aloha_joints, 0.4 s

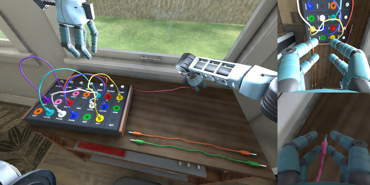R joints 95 18 -112 65 -113 87 23, 635 -227 87, 29 -54 -79, -88 -47 0, 23, tips 19 -19 131, 19 20 131, -19 13 134, -19 -12 134. L joints 140 46 -109 94 -58 109 47, 429 238 361, 0 8 -100, 100 0 0, 21, tips 18 19 131, 19 -19 131, -19 -18 131, -19 19 131. Torso joints 600. Base. Camera 132 16 538, 66 12 -75, 18 -98 0
[2.440, 0.795, -1.895, 1.635, -1.019, 1.911, 0.813, 0.19, 0.018, 0.019, 0.131, 0.019, -0.019, 0.131, -0.019, -0.018, 0.131, -0.019, 0.019, 0.131, 1.662, 0.312, -1.959, 1.138, -1.967, 1.511, 0.397, 0.21, 0.019, -0.019, 0.131, 0.019, 0.020, 0.131, -0.019, 0.013, 0.134, -0.019, -0.012, 0.134, 0.600, 0.000, 0.000, 0.000]

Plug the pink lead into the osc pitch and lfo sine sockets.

[2.440, 0.805, -1.897, 1.637, -1.023, 1.912, 0.807, 0.19, 0.019, 0.018, 0.132, 0.019, -0.019, 0.131, -0.019, -0.018, 0.131, -0.019, 0.018, 0.132, 1.663, 0.304, -1.959, 1.134, -1.967, 1.515, 0.398, 0.21, 0.019, -0.020, 0.131, 0.019, 0.021, 0.131, -0.019, -0.005, 0.127, -0.019, 0.006, 0.126, 0.600, 0.000, -0.107, 0.002]
